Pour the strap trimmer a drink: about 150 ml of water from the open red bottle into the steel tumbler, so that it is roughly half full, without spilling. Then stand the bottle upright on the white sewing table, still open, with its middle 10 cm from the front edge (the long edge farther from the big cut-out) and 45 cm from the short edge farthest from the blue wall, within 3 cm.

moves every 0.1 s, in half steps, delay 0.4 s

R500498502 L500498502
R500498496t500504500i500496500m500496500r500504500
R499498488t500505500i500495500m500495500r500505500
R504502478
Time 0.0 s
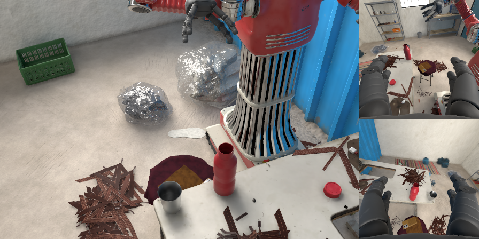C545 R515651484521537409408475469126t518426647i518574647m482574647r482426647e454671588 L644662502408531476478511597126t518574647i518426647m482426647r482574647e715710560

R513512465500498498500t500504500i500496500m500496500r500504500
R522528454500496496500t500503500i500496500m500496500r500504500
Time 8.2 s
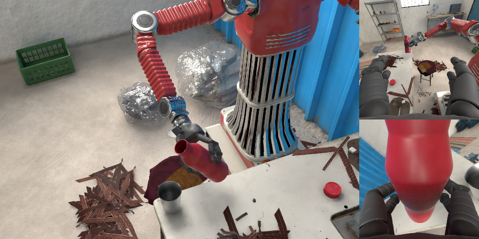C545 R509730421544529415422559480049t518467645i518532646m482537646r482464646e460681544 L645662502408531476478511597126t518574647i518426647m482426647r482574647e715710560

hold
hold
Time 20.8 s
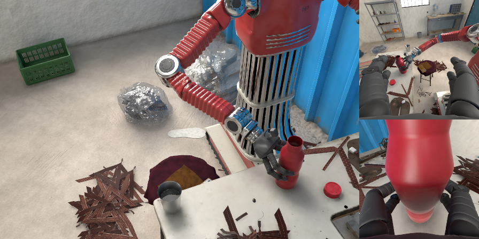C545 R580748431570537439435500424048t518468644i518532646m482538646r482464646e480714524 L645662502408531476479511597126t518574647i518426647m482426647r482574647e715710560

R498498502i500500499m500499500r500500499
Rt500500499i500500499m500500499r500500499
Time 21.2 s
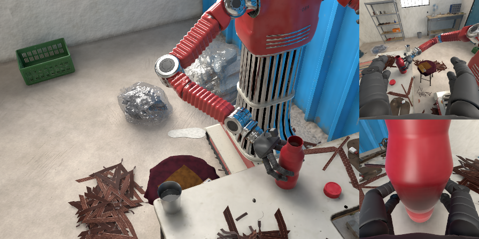C545 R580748431570537439435500424053t518465645i518534647m482540647r482461647e480714524 L645662502408531476479511597126t518574647i518426647m482426647r482574647e715710560

R491492509t500486502i500515500m500511500r500489500
R487488515t500486501i500516500m500511500r500488500
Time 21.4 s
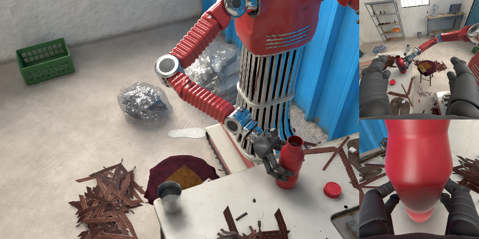C545 R580748432570537439435500424054t518465645i518535646m482540646r482461646e480714524 L645662502408531476479511597126t518574647i518426647m482426647r482574647e715710560

R474480524t500488501i500513500m500511500r500489500
R459472536t500490500i500511500m500511500r500489500
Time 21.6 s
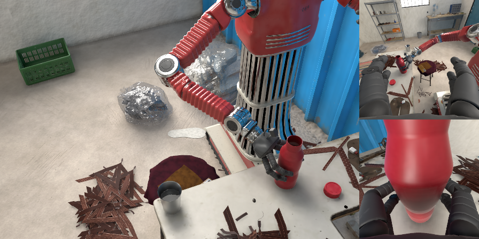C545 R579748432570537439435500424058t518463645i518537646m482542646r482459646e480713525 L645662502408531476479511597126t518574647i518426647m482426647r482574647e715710560

R448460545t500490500i500510500m500511500r500489500 L498496502
R444452549t500488500i500511500m500512500r500489500
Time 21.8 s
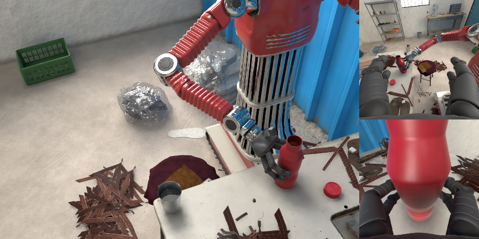C545 R578747433570537439435500424079t518452646i518547646m482550646r482452646e478712526 L645662502408531476479511597126t518574647i518426647m482426647r482574647e715710560

R450450545t500490500i500511500m500512500r500489500
R461454536t500491501i500512500m500511500r500488500
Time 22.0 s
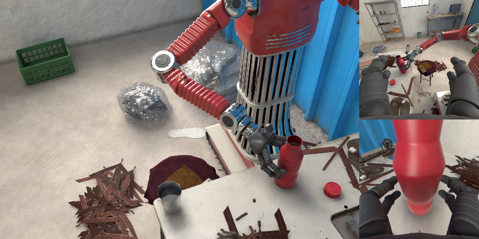C545 R572743438570537439435500424095t518445646i518555647m482557646r482444646e474708529 L645662502408531476479511597126t518574647i518426647m482426647r482574647e715710560

R476464524t500493501i500510500r500491500
R487478515t500494500
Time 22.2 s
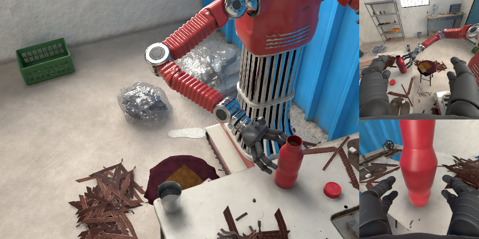C545 R566738443570537439434500424108t518437646i518562647m482565646r482437646e468701534 L644662502408531476479511597126t518574647i518426647m482426647r482574647e715710560

R495488508t500495499
hold
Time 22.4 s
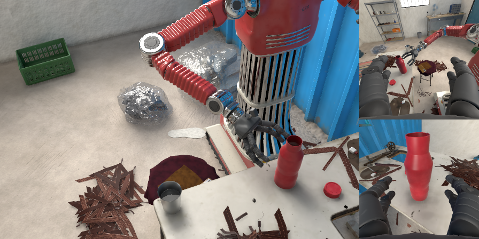C545 R563734446570537439435500424118t518433646i518568647m482571646r482431646e464693537 L644662502408531476479511597126t518574647i518426647m482426647r482574647e715710560

Rt500499500
hold
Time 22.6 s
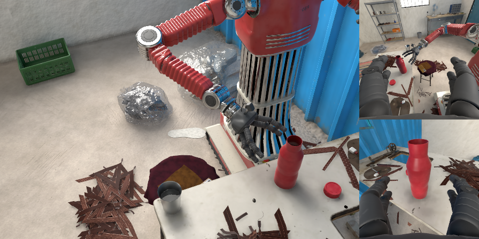C545 R561732447570537439435500424126t518429647i518573646m482574646r482426646e463690539 L644662502408531476479511597126t518574647i518426647m482426647r482574647e715710560

hold
hold
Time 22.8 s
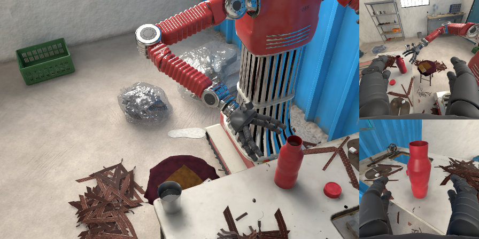C545 R561732447570537439435500424126t518426646i518574647m482574646r482426646e463689539 L644662502408531476479511597126t518574647i518426647m482426647r482574647e715710560

hold
R498498500
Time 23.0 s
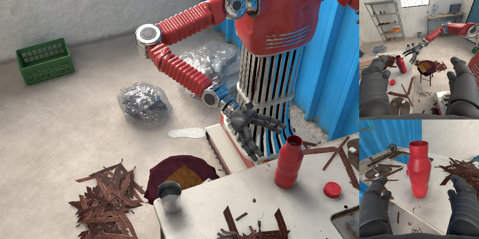C545 R561732447570537439435500424126t518426646i518574647m482574646r482426646e463689539 L644662502408531476479511597126t518574647i518426647m482426647r482574647e715710560

hold
hold
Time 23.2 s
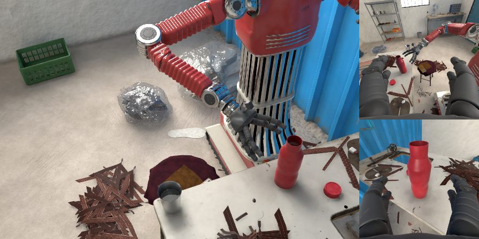C545 R561732447570537439435500424126t518426647i518574647m482574646r482426646e463689539 L644662502408531476479511597126t518574647i518426647m482426647r482574647e715710560

R500496500
hold
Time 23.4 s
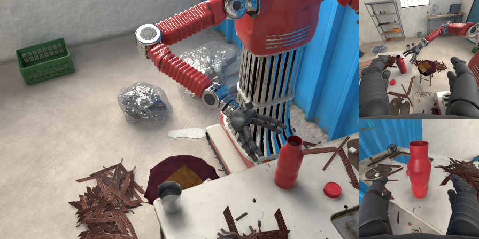C545 R561732447570537439435500424126t518426647i518574647m482574646r482426646e463689539 L645662502408531476478511597126t518574647i518426647m482426647r482574647e715710560

hold
hold
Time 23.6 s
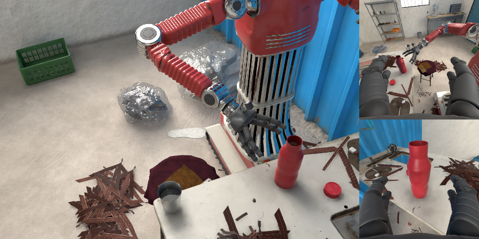C545 R561732447570537439435500424126t518426647i518574647m482574646r482426646e463689539 L645662502408531476478511597126t518574647i518426647m482426647r482574647e715710560

hold
hold
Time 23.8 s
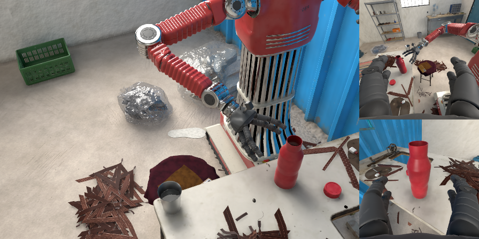C545 R561732447570537439435500424126t518426647i518574647m482574646r482426646e463689539 L645662502408531476478511597126t518574647i518426647m482426647r482574647e715710560

hold
hold
